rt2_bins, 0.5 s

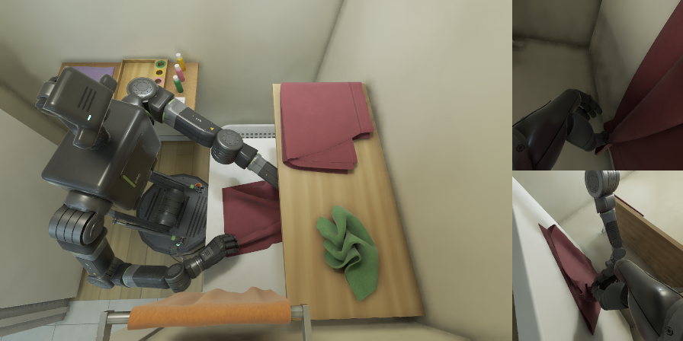R 438 -150 36, 57 37 -73, 32 72 62, 0, tips 19 51 120, 21 61 126, 4 52 124, -13 51 122, -28 52 109. L 799 39 38, 52 42 -74, -63 78 0, 35, tips 15 -22 124, 21 -72 125, 4 -72 125, -12 -72 122, -28 -75 109. Base. Camera 529 -230 987, -7 38 -92, 97 23 3

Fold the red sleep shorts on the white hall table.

0 128 128 128 128 128 128 255 128 128 128 128 128 128 128 128 128 128 128 128 128 128 128 114 122 142 129 130 135 162 128 128 128 128 128 128 128 128 128 128 128 128 128 128 128 128 128 128
